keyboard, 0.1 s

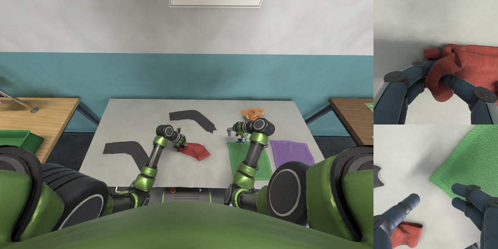R 306 740 328, 0 100 0, 77 0 -64, 45, tips 0 -32 146, 12 31 146, -12 31 147. L -49 827 298, 0 100 0, 100 0 -8, 0, tips 0 11 144, 12 -4 146, -12 -5 146. Base. Head 0 60. Camera 1651, 0 87 50, 100 0 0

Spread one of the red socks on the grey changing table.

L> d3 r8 s1 e1
